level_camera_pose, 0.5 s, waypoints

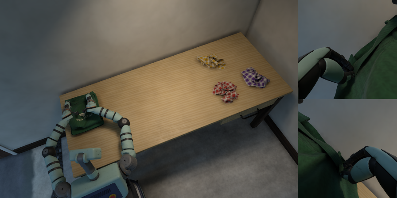R -656 1531 935, -18 87 45, -31 -48 82, 2, tips 13 33 103, 18 47 104, 4 49 104. L -820 1530 873, -17 88 45, 31 48 -82, 1, tips 13 -33 103, 18 -46 104, 4 -48 104. Base. Camera 2394, -8 86 50, 100 9 0
R336883484482587545469452582002t500500500i500500500m500500500 L295883468483588545531548418001t500500500i500500500m500500500 B500500500

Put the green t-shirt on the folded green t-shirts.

R333883496480584551470445578005t500499501i500500501m500500501 L289884479480584551530555422006t500503500i500499501
